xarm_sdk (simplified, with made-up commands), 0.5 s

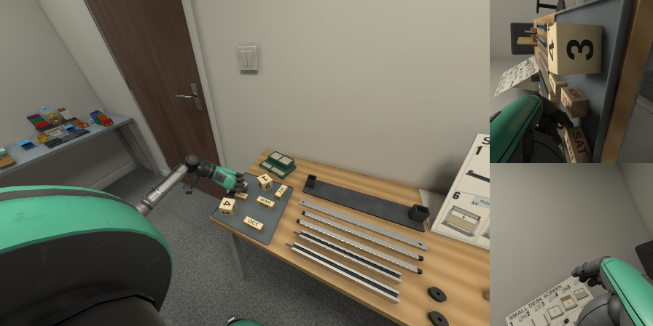R 268 -456 376, 83 50 -24, 56 -74 39, 96, tips 15 -12 123, 21 106 124, 4 106 125, -13 107 122, -28 104 102. L 496 390 25, 71 -11 -70, 15 99 0, 31, tips 15 -15 124, 15 -79 126, 6 -43 75, -10 -40 66, -21 -39 60. Base. Head 36 32. Camera 139 53 532, 60 50 -63, 58 -81 -9
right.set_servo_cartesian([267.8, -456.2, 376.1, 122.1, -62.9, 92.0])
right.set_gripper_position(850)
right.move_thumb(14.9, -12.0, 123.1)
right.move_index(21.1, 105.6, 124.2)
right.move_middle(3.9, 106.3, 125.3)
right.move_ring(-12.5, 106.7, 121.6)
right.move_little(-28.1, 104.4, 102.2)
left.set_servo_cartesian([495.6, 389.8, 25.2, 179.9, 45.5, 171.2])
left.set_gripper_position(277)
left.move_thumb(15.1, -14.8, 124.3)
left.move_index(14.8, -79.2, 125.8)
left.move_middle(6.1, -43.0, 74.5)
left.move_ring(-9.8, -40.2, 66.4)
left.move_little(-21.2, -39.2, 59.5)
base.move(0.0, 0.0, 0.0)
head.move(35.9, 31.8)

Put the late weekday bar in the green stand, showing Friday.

right.set_servo_cartesian([267.7, -456.3, 376.1, 122.1, -62.9, 92.0])
left.set_servo_cartesian([501.4, 389.1, 53.7, 180.1, 42.3, 176.9])
left.set_gripper_position(126)
left.move_thumb(16.2, -31.8, 122.2)
left.move_index(16.3, -63.3, 123.5)
left.move_middle(6.1, -43.1, 68.9)
left.move_ring(-9.8, -40.1, 61.2)
left.move_little(-20.3, -40.2, 54.4)
